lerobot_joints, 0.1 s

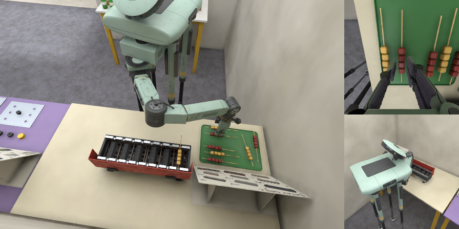R joints -36 105 -96 97 -76 82 26, 279 525 63, 0 0 -100, 96 26 0, 26. Torso joints 605. Base. Camera 864 457 985, -52 -21 -83, -40 92 2
{"j1.pos": -35.8, "j2.pos": 104.6, "j3.pos": -96.4, "j4.pos": 97.3, "j5.pos": -76.4, "j6.pos": 82.0, "j7.pos": 26.0, "grip.pos": 21, "t1.pos": 604.5, "forward.pos": 0.0, "left.pos": 0.0, "turn_left.pos": 0.0}

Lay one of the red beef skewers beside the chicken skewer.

{"j1.pos": -35.6, "j2.pos": 103.3, "j3.pos": -97.7, "j4.pos": 97.7, "j5.pos": -77.4, "j6.pos": 81.0, "j7.pos": 26.2, "grip.pos": 21, "t1.pos": 604.5, "forward.pos": -0.1, "left.pos": 0.1, "turn_left.pos": 0.0}
